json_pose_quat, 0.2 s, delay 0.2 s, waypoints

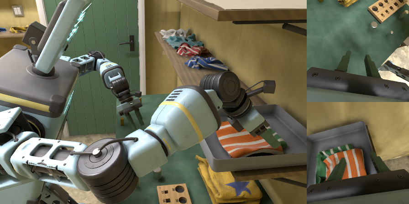R 724 -299 1216, 71 -1 -70, 0 -100 1, 66. L 399 186 952, 36 -46 -81, -79 -62 0, 38. Base. Camera 365 -802 1600, 10 88 -47, 99 -11 0
{"right": {"position": [0.724, -0.299, 1.216], "rotation": [0.004, 0.922, 0.000, 0.387], "gripper": 0.066}, "left": {"position": [0.399, 0.186, 0.952], "rotation": [0.133, 0.856, -0.416, 0.276], "gripper": 0.038}, "base": [0.000, 0.000, 0.000]}

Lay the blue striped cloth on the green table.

{"right": {"position": [0.719, -0.299, 1.231], "rotation": [0.001, 0.922, -0.002, 0.387]}, "left": {"position": [0.399, 0.185, 0.951]}}
